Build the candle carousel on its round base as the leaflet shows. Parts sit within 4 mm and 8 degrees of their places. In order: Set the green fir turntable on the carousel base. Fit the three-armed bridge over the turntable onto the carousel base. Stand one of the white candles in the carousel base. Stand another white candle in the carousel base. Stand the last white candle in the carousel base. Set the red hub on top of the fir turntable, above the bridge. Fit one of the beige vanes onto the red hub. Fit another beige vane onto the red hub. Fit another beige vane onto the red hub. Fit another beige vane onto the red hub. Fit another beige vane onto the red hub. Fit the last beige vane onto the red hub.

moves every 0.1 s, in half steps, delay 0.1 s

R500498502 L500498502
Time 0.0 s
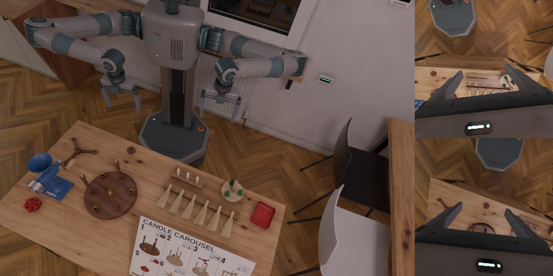C553 R428731458500600500598500481128e350662493 L534718441500600500598500482128e610665478

R500494502 L500494502
R500482502e500486498 L500480502e496484496
R498464504e500468498 L498462504e496464496
R498444504e500448500 L498442504e496446496
R498430504e500438500 L498430504e496438496
R498426504e502436500 L498426504e496436498
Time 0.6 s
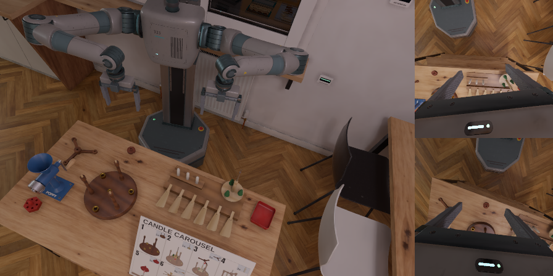C553 R428727458500600500598500481128e351658493 L534714441500600500598500482128e610661478

R500432502e502440498 L498432502e496438496
R500436502e502442498 L498436502e496440496
R500440502e502444498 L500440502e496442496
R498442502e500446498 L500442502e498444496
R498454502e500452496 L500452504e498448496
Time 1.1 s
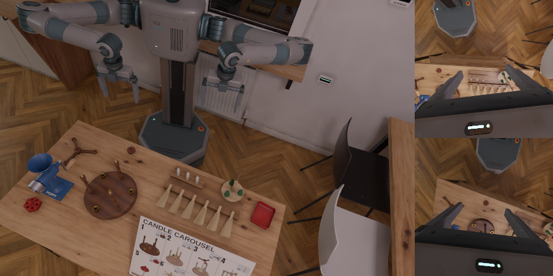C553 R428714458500600500598500481128e351646493 L534701440500600500598500482128e609648478

R498470504 Le498464496
L498486504
hold
R500498502
hold
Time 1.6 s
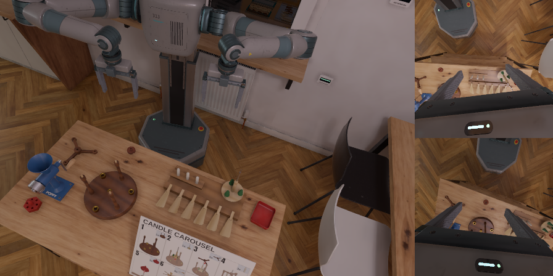C553 R428708458500600500598500481128e350639493 L534695441500600500598500482128e610642478

hold
hold
B500500501
B503499507
B509497518
B516495533
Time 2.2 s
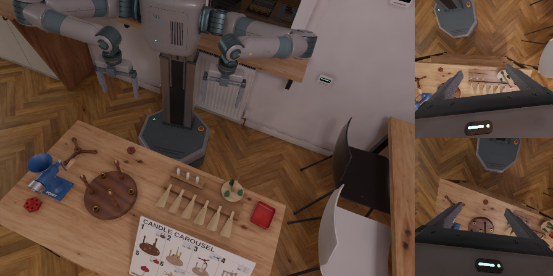C553 R428708458500600500598500482128e351639492 L535695441500600500598500482128e610642478

B523493546
B529491557
B533490566
B536490574
B538489578
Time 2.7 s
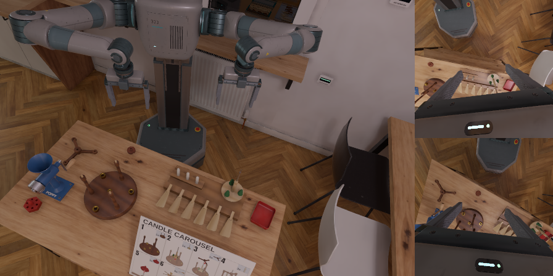C553 R442708442500600500600500496128e362639460 L549695440500600500600500496128e619642490

B539489580
B539489579
R498498502 B538490576
B535490570
B530491562
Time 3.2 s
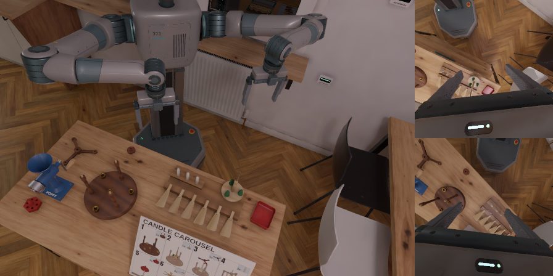C553 R473708418500600500597500524128e391639414 L577695446500600500597500524128e631642514

B524493552
B519494540
B512496526
B506498512
hold
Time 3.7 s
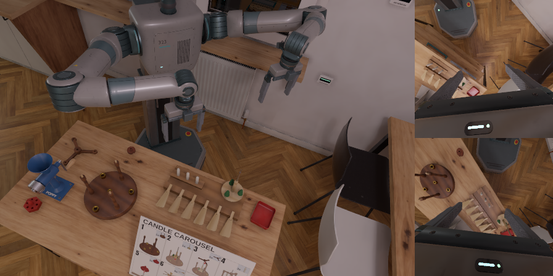C553 R498708407500600500591500542128e415639390 L595695455500600500590500543128e634642529

hold
hold
hold
hold
R495496490
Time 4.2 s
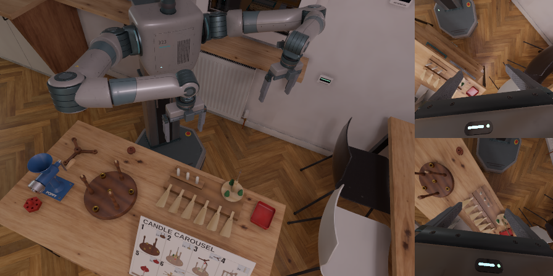C553 R499708407500600500590500543128e416639389 L595695456500600500590500543128e634642530

R488492477500502500500
R475486452500512502500
R463482427502524504500
R455480404502544506500
R450480392503564510500
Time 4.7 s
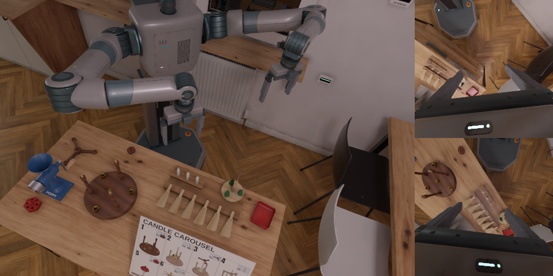C553 R497707402499600500592501540128e413639389 L595695455500600500590500543128e634642529

R450482392507584513500e482492505
R450484396509600515500
R453486402513608515500
R455488404513610515500
R459492407515610511500
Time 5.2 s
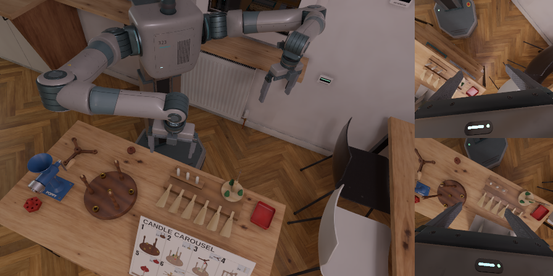C553 R488704382493600507599507492128e408639390 L595695455500600500590500543128e634642529

R461496407517610509500e502512496
R461498407518610505500e494514498
R463500407518610501500e494516496
R465502405518610499500e492522495
R467504405518610495500e486528495
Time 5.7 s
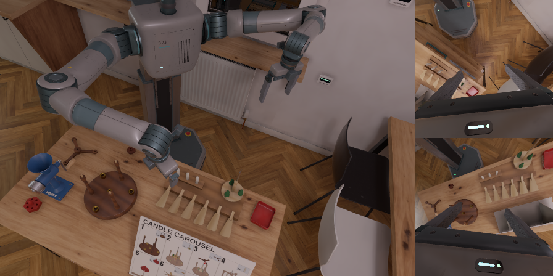C553 R480703361500597525561520423128e407641390 L595695455500600500590500543128e634642529

R469506403517610493500e482526497
R471510402515610491500
R471512398513610487500
R472512396511610485500
R470516393509608483500
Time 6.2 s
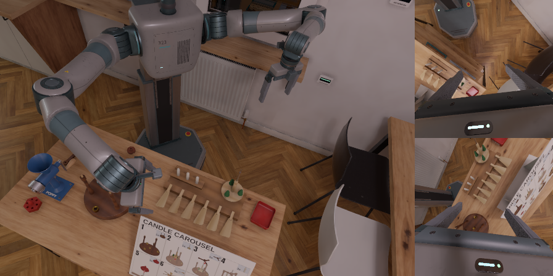C553 R474704344522593528501529404128e402646390 L595695455500600500590500543128e634642530

R468518391507608482500
R466520389503604482500
R464524385501598482500
R460528385499584484500e475520506
R460530389497568488500e500522496
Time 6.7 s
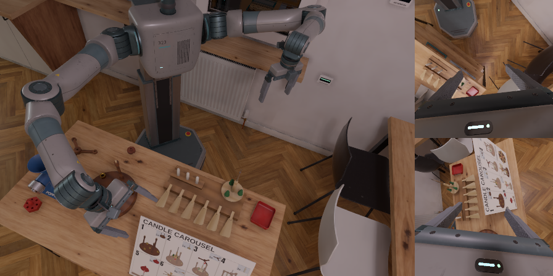C553 R468708320548588505437538432128e392651391 L595695455500600500590500543128e634642530

R465528403497546492500
R472524424496528496500
R482518447496514498500
R486510467
R491506483
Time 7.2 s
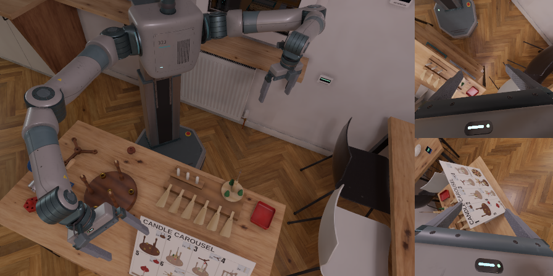C553 R461714302552584488421543456128e394655390 L595695455500600500590500543128e634642529

hold
hold
hold
R500498502
hold
hold
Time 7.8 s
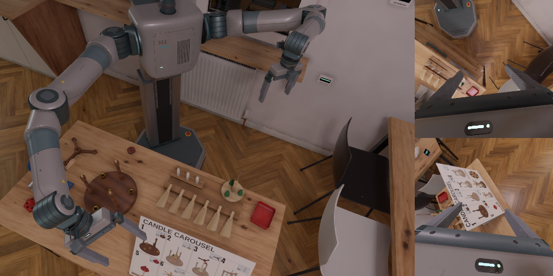C553 R460715299552584486421542456128e396656389 L595695455500600500590500543128e634642530

hold
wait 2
R500496506
R499496508
hold
R498496506
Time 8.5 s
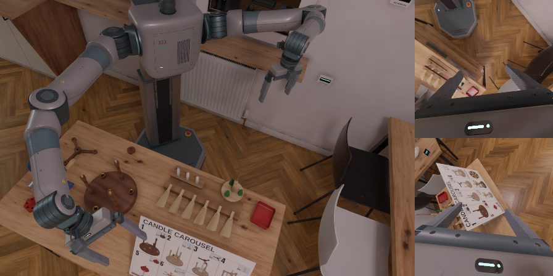C553 R460715299552584486421542456128e395656389 L595695455500600500590500543128e634642529

hold
hold
hold
R509494511500502500460
R519490519500502500460
R539482537500502500460
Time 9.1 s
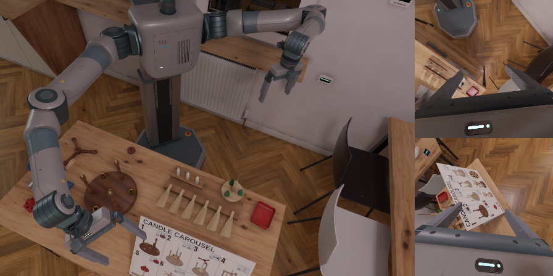C553 R460715300552584486421542456120e395656389 L595695455500600500590500543128e634642529

R560474553502500502460
R585466574504500506500
R606462590503502512500
R621462605505504516500e540430503
R628466612507506521500e564426501
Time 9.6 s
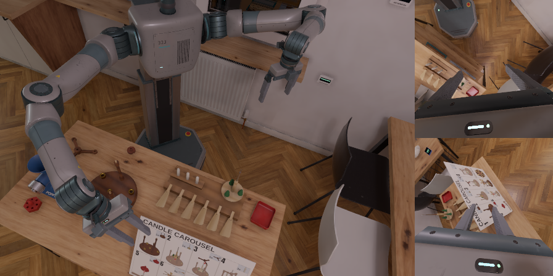C553 R472710309550586487419541457050e393650391 L595695455500600500590500543128e634641529

R630472616508506525500
R630478616508506527500
R630486618508504527500
R630492618510504527500
R630498618510504527500
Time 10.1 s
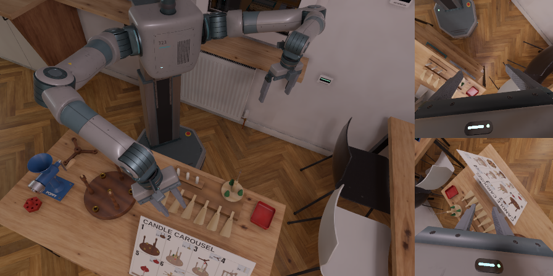C553 R495705329537592489413530462050e407636391 L595695455500600500590500543128e634642529

R630504618510504527500e657460514
R630506618508502527500e665468520
R630508618508502527500
R630510618508502527500
R630512616508502525500
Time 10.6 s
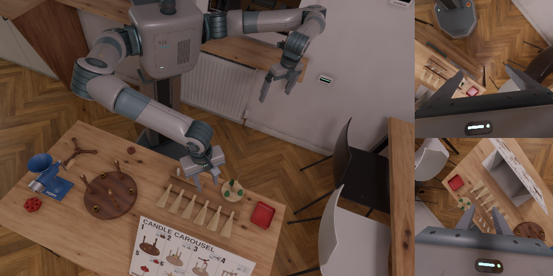C553 R524706353517598495407514466050e436628394 L595695455500600500590500543128e634642529

R626512612506500523500
R618512607505500518500
R601520594503500512500
R584532578503500508500
R564544559
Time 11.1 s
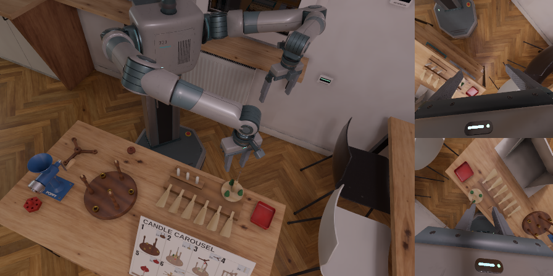C553 R549709374502600499406502467050e467629403 L595695455500600500590500543128e634642529

R547552542
R530560528
R521564520
R511564513
R505560508
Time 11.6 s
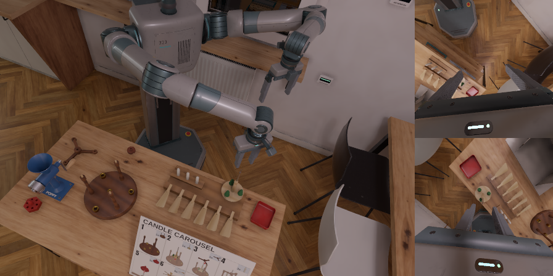C553 R559718382500600500406500467050e478636406 L595695455500600500590500543128e634641529

R500548506
R498534504
R496518502
R496508502
hold
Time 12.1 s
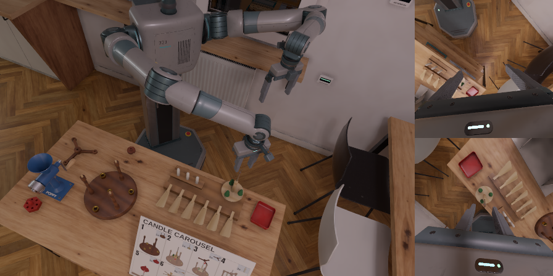C553 R560728383500600500406500467050e480641405 L595695455500600500590500543128e634641529

hold
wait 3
R496498500
R494498500
hold
hold
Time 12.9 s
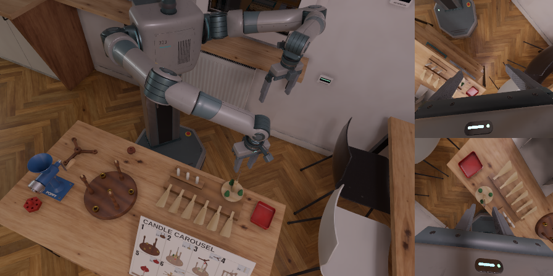C553 R560729383500600500406500467050e479642405 L595695455500600500590500543128e634642529

hold
R496508500500500500490
R494520500e510512503
R494546500e508526501
R494570502
R496592502
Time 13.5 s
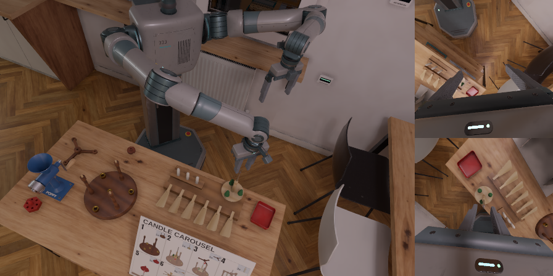C553 R560732383500600501406500467040e480642405 L595695455500600500590500543128e634641529

R496606502
R496606502
R496600502
R496586502
R496570502
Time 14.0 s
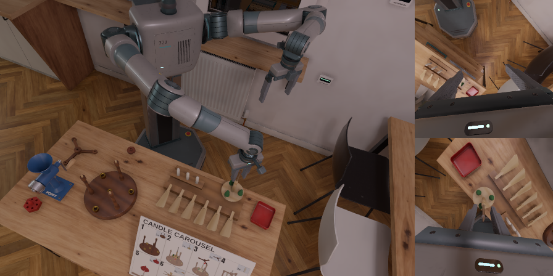C553 R559751383500600501406500467040e482654404 L595695455500600500590500543128e634641529

R496552502
R498534500
R498520502
hold
hold
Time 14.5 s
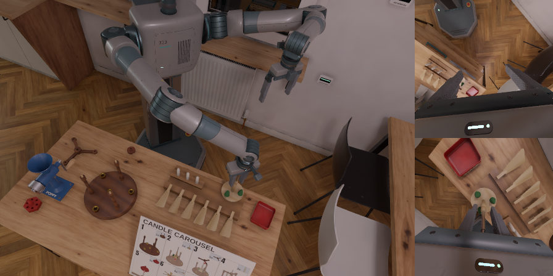C553 R560762383500600501406500467040e483661404 L595695455500600500590500543128e634641529

hold
R496498502
hold
R496498502498500500470
hold
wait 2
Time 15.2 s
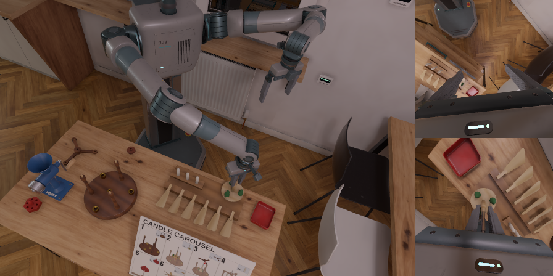C553 R559763383500600500406500467015e483661404 L595695455500600500590500543128e634641529

R498496500
R498486500500500500494
R498472502
R494452502
R488434501
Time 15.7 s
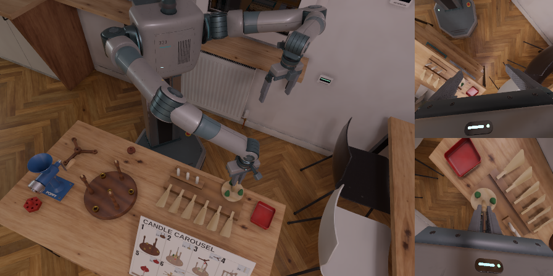C553 R560761383500600500406500467015e483661404 L595695455500600500590500543128e634641529

R472422500
R450416498
R416416498502502500500
R382416495e393412462
R354424495502502500500e369410460
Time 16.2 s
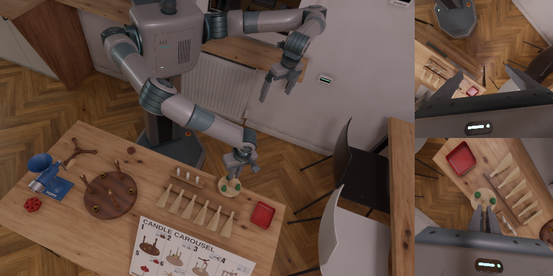C553 R552746383500600499406500467015e476649401 L595695455500600500590500543128e634641529

R336430494502502500500e354414465
R326442495502504500500
R322448495
R322452495
R322454495502504502500e325480483
